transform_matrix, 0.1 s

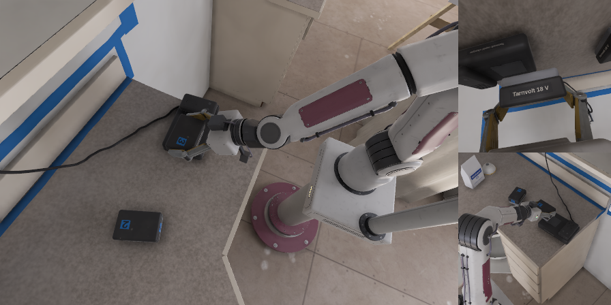R 599 210 129, 82 8 -57, -9 100 0, 111. Camera 413 476 693, 7 -43 -90, -92 -39 11
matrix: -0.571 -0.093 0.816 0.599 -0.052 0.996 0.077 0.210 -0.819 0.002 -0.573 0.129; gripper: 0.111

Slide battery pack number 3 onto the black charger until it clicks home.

matrix: -0.569 -0.120 0.813 0.619 -0.068 0.993 0.099 0.168 -0.819 0.001 -0.573 0.128; gripper: 0.102
